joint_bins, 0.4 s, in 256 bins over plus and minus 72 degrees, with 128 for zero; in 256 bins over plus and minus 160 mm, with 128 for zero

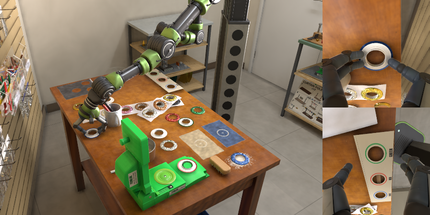R joints -50 -5 122 -12 -79 -163, 350 66 59, -1 -1 -100, -86 -52 1, 112, tips 0 -65 146, 12 64 147, -12 64 147. L joints 43 49 31 25 -47 139, 615 677 6, -1 0 -100, 97 25 -1, 47, tips 0 32 129, 12 -32 130, -12 -32 130. Torso joints 599. Base. Camera 304 1769 827, 0 -85 -53, -100 -1 1

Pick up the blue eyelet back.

128 128 128 128 128 128 227 128 128 128 128 128 128 128 128 128 128 128 128 128 128 128 59 128 122 128 128 134 128 128 134 128 128 128 128 128
